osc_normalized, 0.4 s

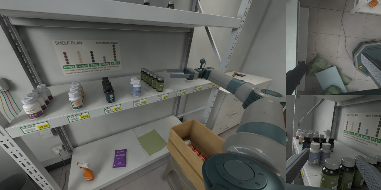R 545 -660 907, 68 73 0, 73 -68 1, 110. L 503 548 1105, 0 0 -100, 0 -100 0, 128. Base. Head -40 28. Camera 123 -61 1107, 68 -57 -46, -64 -77 0

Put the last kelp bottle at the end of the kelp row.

[-0.214, 0.050, 0.153, 0.000, 0.000, 0.000, -1.00, -0.003, 0.001, 0.000, 0.000, 0.000, 0.000, -1.00, 0.000, 0.000, 0.000, 0.000, 0.000]
